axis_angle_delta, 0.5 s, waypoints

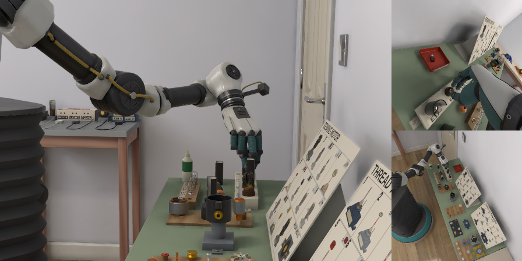R 594 -293 70, 1 0 -100, -35 -94 0, 9, tips 14 35 124, 24 58 125, 7 58 125, -10 43 56, -22 41 51. Base. Camera -418 -1202 357, 67 73 -15, 74 -68 1

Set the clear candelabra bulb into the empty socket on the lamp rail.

position: 0.1 0.0 -0.1; rotation: 0.02 0.03 1.00 11.5; gripper: 2.3; thumb: 0.0 -0.7 0.0; index: 0.0 0.8 0.0; middle: 0.0 0.8 0.0; ring: 0.0 0.0 0.3; little: 0.0 -0.2 0.2
base: 0.0 0.0 0.0
